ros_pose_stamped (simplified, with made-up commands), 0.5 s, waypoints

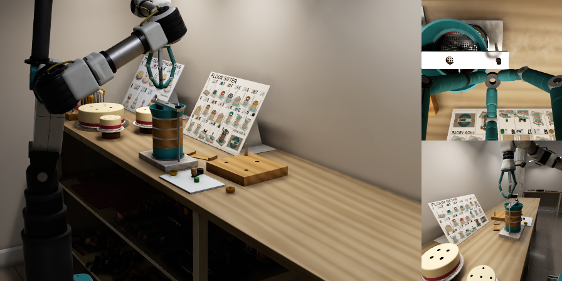R 453 233 279, 0 -1 -100, 24 97 0, 16, tips 0 -14 198, 14 8 198, -12 7 198. Base. Camera 4 -1943 674, 27 93 -26, 96 -28 0
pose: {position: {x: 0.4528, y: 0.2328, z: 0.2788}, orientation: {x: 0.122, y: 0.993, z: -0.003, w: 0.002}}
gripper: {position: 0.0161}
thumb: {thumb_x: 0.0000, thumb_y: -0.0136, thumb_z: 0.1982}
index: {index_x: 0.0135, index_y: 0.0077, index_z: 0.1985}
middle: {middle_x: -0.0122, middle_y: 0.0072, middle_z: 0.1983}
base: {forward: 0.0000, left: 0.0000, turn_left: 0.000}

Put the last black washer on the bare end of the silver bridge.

pose: {position: {x: 0.4505, y: 0.2438, z: 0.2635}, orientation: {x: 0.122, y: 0.992, z: 0.001, w: 0.002}}
gripper: {position: 0.0012}
thumb: {thumb_x: 0.0000, thumb_y: -0.0051, thumb_z: 0.1956}
index: {index_x: 0.0015, index_y: -0.0003, index_z: 0.1935}
middle: {middle_x: -0.0014, middle_y: 0.0024, middle_z: 0.1943}
base: {forward: 0.0000, left: -0.0001, turn_left: 0.000}
